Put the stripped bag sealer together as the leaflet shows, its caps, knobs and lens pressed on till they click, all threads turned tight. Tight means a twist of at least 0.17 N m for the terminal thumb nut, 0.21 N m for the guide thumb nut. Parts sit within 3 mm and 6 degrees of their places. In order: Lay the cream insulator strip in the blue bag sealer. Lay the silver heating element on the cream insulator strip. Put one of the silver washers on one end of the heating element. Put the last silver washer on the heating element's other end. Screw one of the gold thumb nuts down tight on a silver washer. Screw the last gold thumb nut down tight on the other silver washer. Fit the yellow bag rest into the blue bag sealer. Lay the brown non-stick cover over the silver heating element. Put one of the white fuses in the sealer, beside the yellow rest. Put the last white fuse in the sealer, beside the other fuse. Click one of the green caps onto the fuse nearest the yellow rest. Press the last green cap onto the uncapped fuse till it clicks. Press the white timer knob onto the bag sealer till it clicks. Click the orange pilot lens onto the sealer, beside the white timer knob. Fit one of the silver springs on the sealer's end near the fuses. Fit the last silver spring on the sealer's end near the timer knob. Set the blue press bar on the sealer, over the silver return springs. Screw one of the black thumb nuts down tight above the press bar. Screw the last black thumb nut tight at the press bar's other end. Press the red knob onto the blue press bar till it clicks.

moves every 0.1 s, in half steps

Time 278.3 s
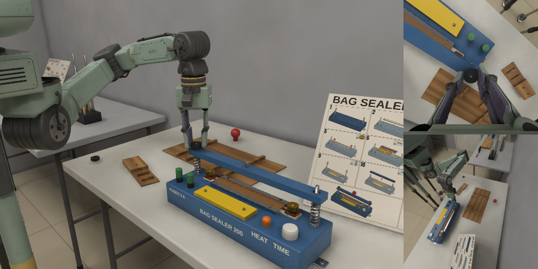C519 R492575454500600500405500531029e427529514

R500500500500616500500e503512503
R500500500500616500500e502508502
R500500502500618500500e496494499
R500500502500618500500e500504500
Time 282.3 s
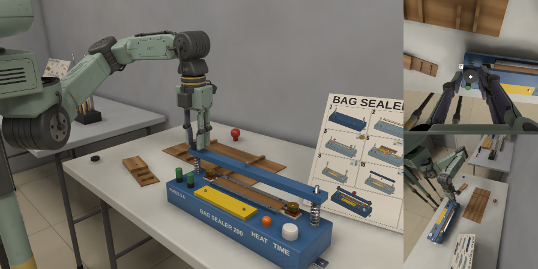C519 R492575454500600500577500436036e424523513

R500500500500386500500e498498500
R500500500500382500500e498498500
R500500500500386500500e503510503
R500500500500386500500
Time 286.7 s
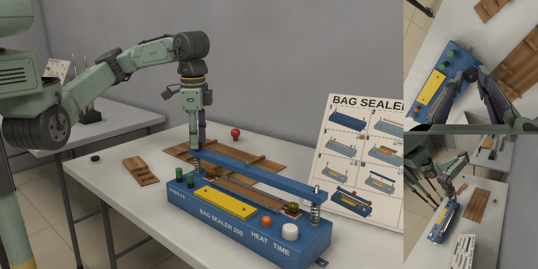C519 R492575453500600500519500598029e427531514

R500498502500616500500e502506500
R502498502500616500500e498496500
R502498502500616500500e500500500
R502498502500616500500e498492498
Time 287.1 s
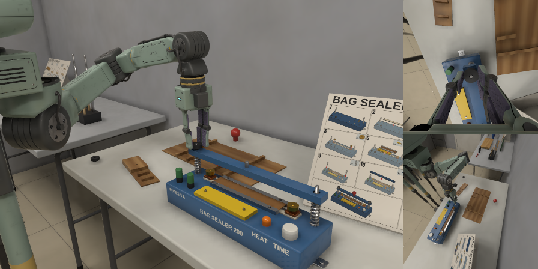C519 R492575454500600500590500543029e427532515

R502498502500616500500e502502498
R502498500500618500500e500494498
R502498500500618500500e504502499
R502498500500616500500e500494498
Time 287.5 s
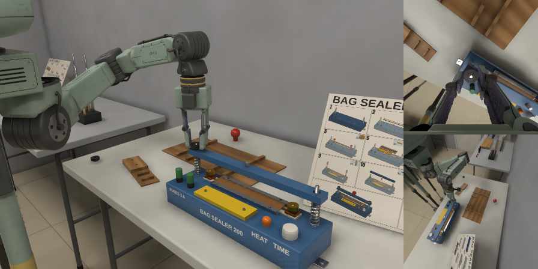C519 R492575454500600500593500462029e427531515

R502498500500616500500e502500498
R502498500500616500500e500494498
R502498500500616500500e504502499
R502498500500616500500e500494498
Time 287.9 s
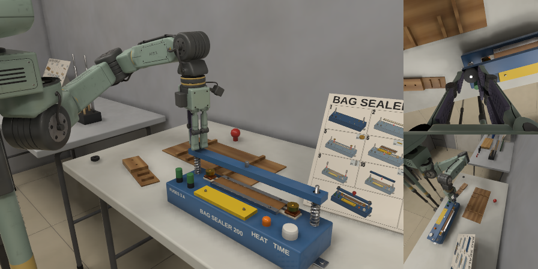C519 R492575454500600500544500410029e427531515

R502498500500616500500e504506501
R502498498500616498500
R500498498500616498500e518540504
R500498498500592500500
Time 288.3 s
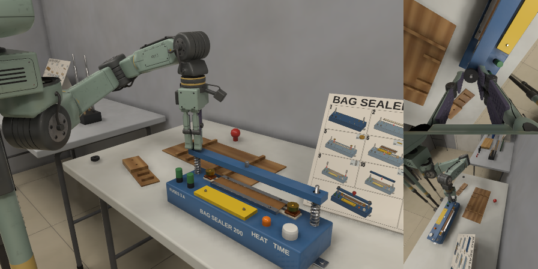C519 R492575454500600500456500410029e429536515

R500498498500548500500
hold
hold
R500498500500500500510
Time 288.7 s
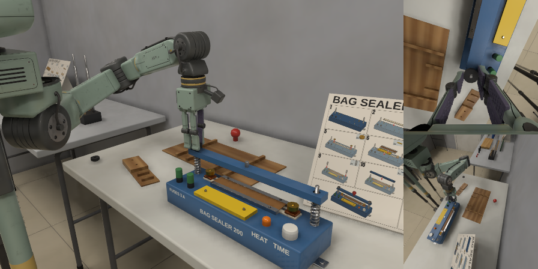C519 R492575454500600500445500416029e430538515

R500498500500500500507
hold
hold
R500500500500492500500
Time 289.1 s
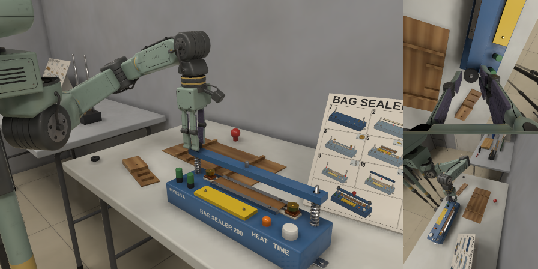C519 R492575454500600500446500416036e430538515

R500500500500456500500e492482498
R500500500500416500500
R500498500500394500500e480456496
R500498500500390500500
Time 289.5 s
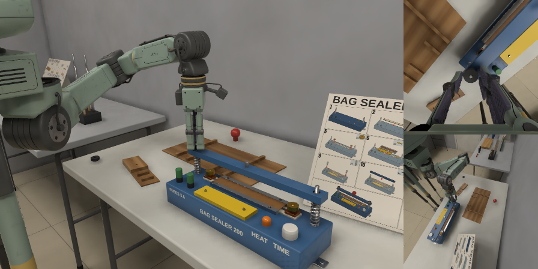C519 R492575454500600500501500400036e428533515

R500500500500390500500e479452493
R500500500500388500500
R500500500500390500500e480452489
R500500500500390498500e489480495
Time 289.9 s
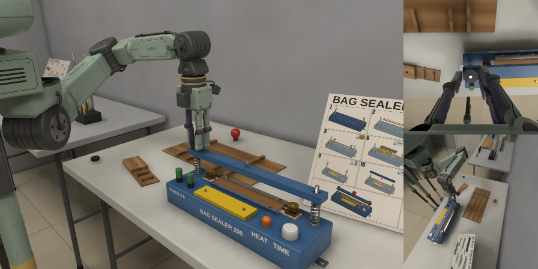C519 R492575454500600500572500431036e424523513

R500500500500390500500
R500500500500390500500e500502502
R500500500500388500500
R500500498500388500500e502506502
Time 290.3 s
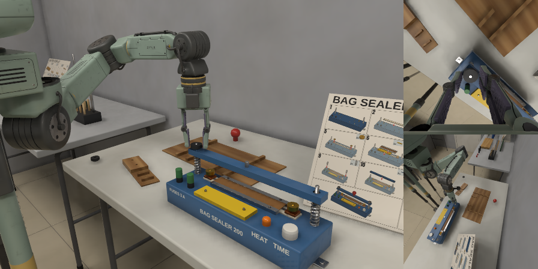C519 R492575454500600500600500502036e424522512

R500500500500388500500e500504502
R500500500500388500500e505512503
R500500500500388500500
R500500500500390500500e500500500
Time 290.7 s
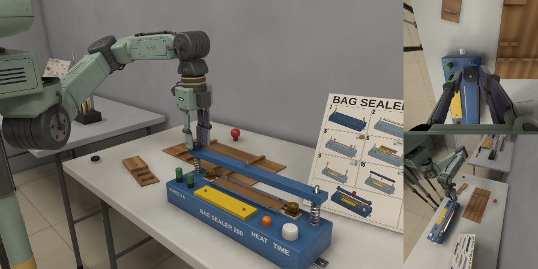C519 R492575454500600500569500572036e424522512

R500500500500390500500e498498500
R500500500500388500500e502506502
R500500500500390500500e498496500
R500500500500396500500e500504502
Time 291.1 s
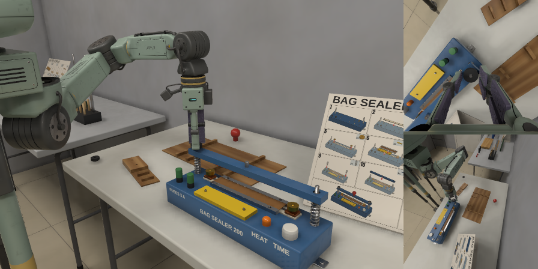C519 R492575454500600500498500600036e424522512

R500502500500434500500
R500502500500472500500
R500502500
hold
R500502500500500500484
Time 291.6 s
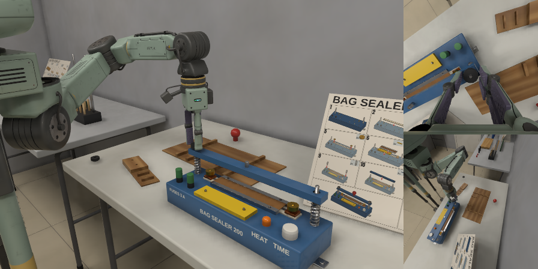C519 R492576454500600500477500597036e424522512

R500500500
hold
hold
hold
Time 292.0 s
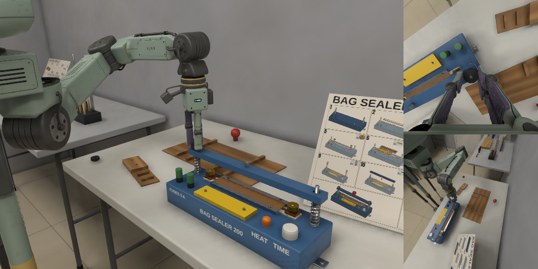C519 R492576454500600500477500597030e424522512

hold
hold
hold
R500500502500508500500
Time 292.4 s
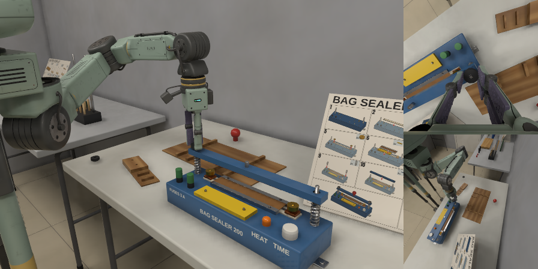C519 R492576454500600500477500597029e424522512

R500500502500544500500
R500500502500582500500
R500500502500604500500
R500500502500606500500e517542508
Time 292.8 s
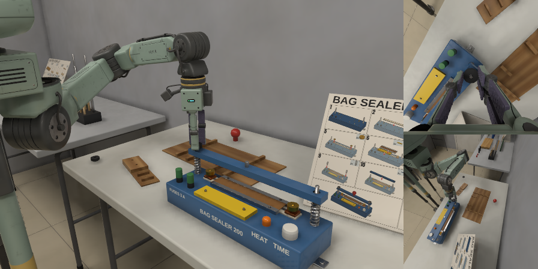C519 R492576453500600500524500597029e426529514

R500500502500608500500e504510501
R500498502500608500500e502504500
R502498502500608500500e500500500
R502498502500608500500e500500500
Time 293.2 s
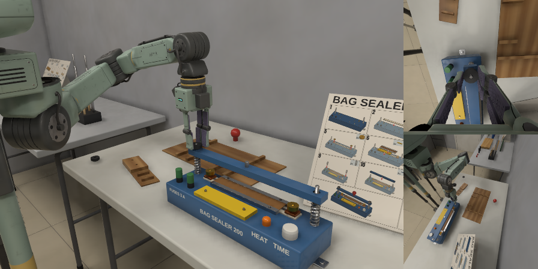C519 R492576454500600500585500553029e427532515

R502498502500608500500e502504500
R502498502500608500500e500498500
R502498500500608500500e500496500
R502498500500608500500e496490499
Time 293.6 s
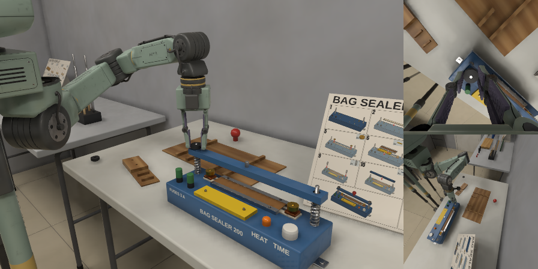C519 R492576454500600500598500481029e427532515

R502498500500610500500e502504500
R502498500500610500500e498496500
R502498500500610498500e502504500
R502498500500602498500e502504500
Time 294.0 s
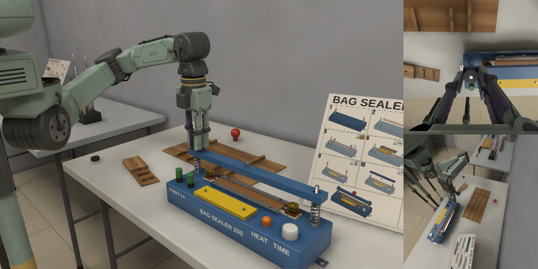C519 R492576454500600500559500419030e427532515

R500500498500568500500
R497500497500530502500e500496498
hold
R496500499
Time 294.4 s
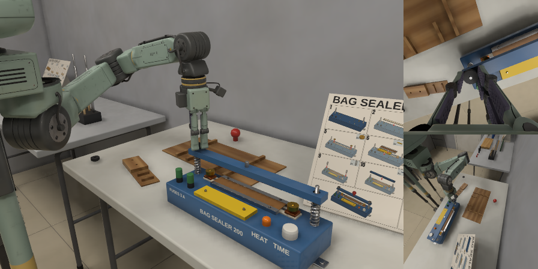C519 R492576454500600500533500406029e427532514

R496500499500504500510
R496500499500504500507
hold
hold
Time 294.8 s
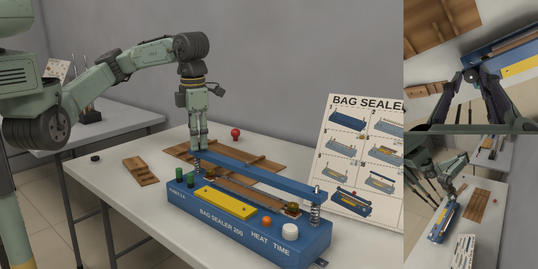C519 R492576454501600500532500405036e427532515

R500496500500500502500
R500480500
R493462505500496500517
R469452520500482500500
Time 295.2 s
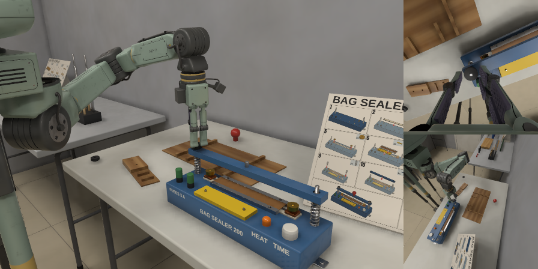C519 R492573454500600500532500405036e427530514

R442454540500466500500e426476512
R420478554500452500500e394484517
R413504561500448500500e380500516
R410522562500446502500e372514513
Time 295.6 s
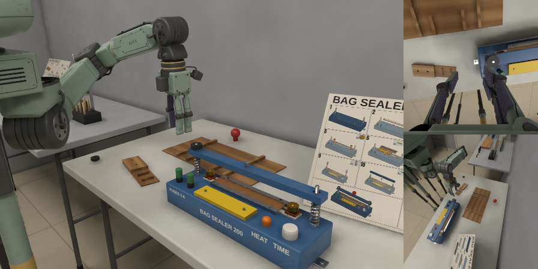C519 R477567464501600500558500419053e408528517

R408524562500444502500e367510501
R408524562500444502500e354488482
R408524564500444502500e351488469
R408524562500446502500e361504463
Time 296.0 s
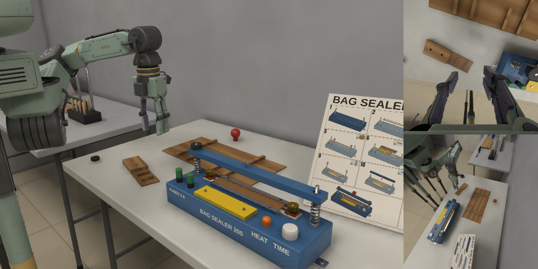C519 R461571475500600500583500444053e378528515

R411522560500448500500e376522458
R408522564500446500500e378528450
R408522564500446502500e385528444
R408524562502446502500e395528438
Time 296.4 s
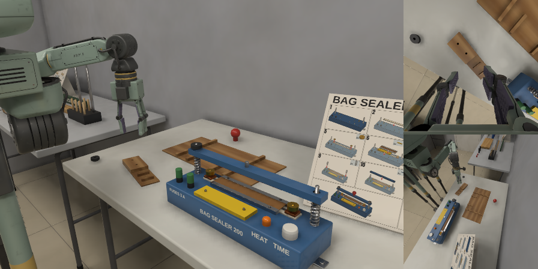C519 R440577490501600499599499484053e352533505

R411524560502446502500e402504423
R410522562502446502500e409484412
R408522564500446502500e419490412
R410522562500448500500e435510424
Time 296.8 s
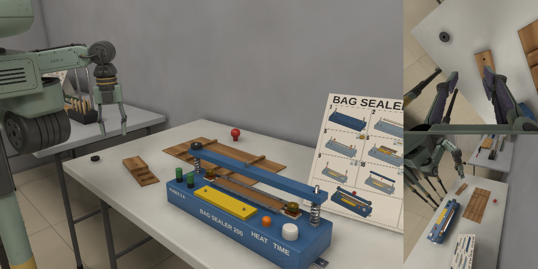C519 R421581503500600500597500522053e333534488

R411524560500448500500e447518433
R413528561502448502500e452516438
R416534557502450502500
R439538542502464502500
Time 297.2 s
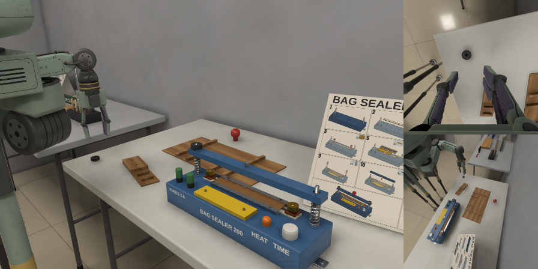C519 R405586514500600499585500553053e323538475

R468536524502480500500
R490524510502492500500
hold
hold
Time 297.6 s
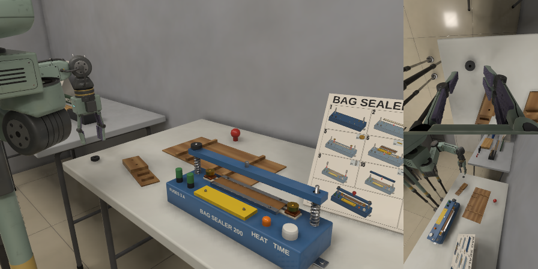C519 R399592518500600500577500564053e321541473

hold
hold
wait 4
R500502500
hold
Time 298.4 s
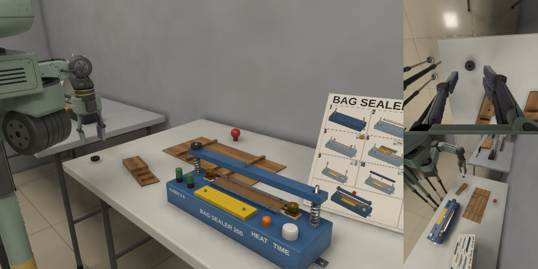C519 R399592518500600500577500564053e321541473

hold
hold
R500520500
R500544500e496518499
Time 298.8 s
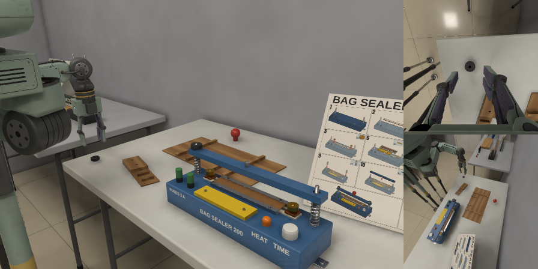C519 R399595518500600500577500564053e321542473

R498566500e498524500
R498574500
R498564500
R500542500500500500500
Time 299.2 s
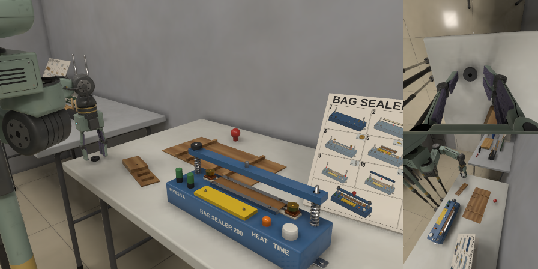C519 R398609518500600500577500564053e320548473

R500520500
hold
hold
R500500500500500500471
hold
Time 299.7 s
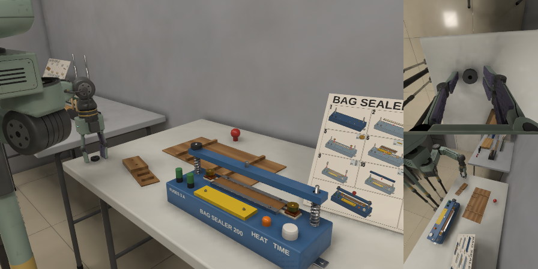C519 R399610518500600500577500564050e320550473

hold
hold
hold
hold
